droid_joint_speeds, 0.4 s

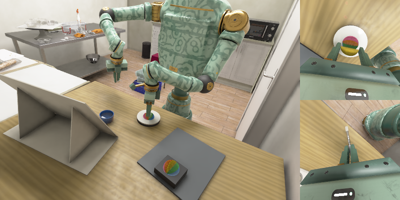R joints 86 42 -108 107 -130 94 159, 398 -219 102, -7 -14 -99, -88 48 -1, 6. L joints 30 0 -32 89 136 146 -78, 436 74 58, 1 0 -100, -81 -58 -1, 56. Torso joints 450. Base. Camera 967 501 554, -66 -53 -54, -66 75 7

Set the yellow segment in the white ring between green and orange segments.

[0.00, 0.00, 0.00, 0.00, 0.00, 0.00, 0.00, 1.00, -0.07, -0.06, 0.05, -0.09, -0.01, -0.16, 0.04, 0.51, 0.000, 0.000, 0.000, 0.000]
